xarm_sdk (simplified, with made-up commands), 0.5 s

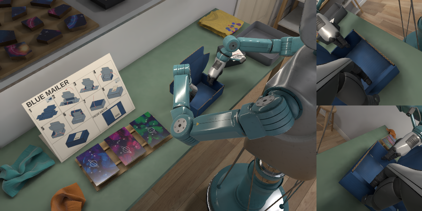R 448 -103 818, 6 -7 -100, 4 100 -6, 0, tips 13 39 124, 16 56 124, 6 45 63. L 456 105 827, 1 33 -94, 2 94 33, 14, tips 15 -28 123, 15 -70 124, 6 -43 71. Base. Camera -34 823 1856, 43 -46 -77, -72 -69 1
right.set_servo_cartesian([448.4, -103.3, 817.9, -176.3, 3.8, 177.9])
right.set_gripper_position(0)
right.move_thumb(13.1, 38.7, 124.2)
right.move_index(16.2, 56.4, 123.7)
right.move_middle(6.3, 45.2, 62.6)
left.set_servo_cartesian([455.5, 105.5, 827.5, 160.6, 0.0, 178.7])
left.set_gripper_position(121)
left.move_thumb(15.2, -27.8, 123.0)
left.move_index(14.9, -69.9, 124.3)
left.move_middle(6.5, -43.1, 70.7)
base.move(0.0, 0.0, 0.0)

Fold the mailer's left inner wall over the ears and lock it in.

right.set_servo_cartesian([448.5, -105.4, 815.6, -176.3, 3.7, 177.7])
right.move_thumb(21.1, 70.5, 108.3)
right.move_index(21.3, 32.9, 112.3)
right.move_middle(6.3, 44.7, 63.1)
left.set_servo_cartesian([456.1, 106.4, 819.5, 153.2, 0.0, 178.8])
left.set_gripper_position(95)
left.move_thumb(15.1, -28.0, 123.0)
left.move_index(15.9, -65.0, 124.3)
left.move_middle(6.4, -43.1, 71.2)
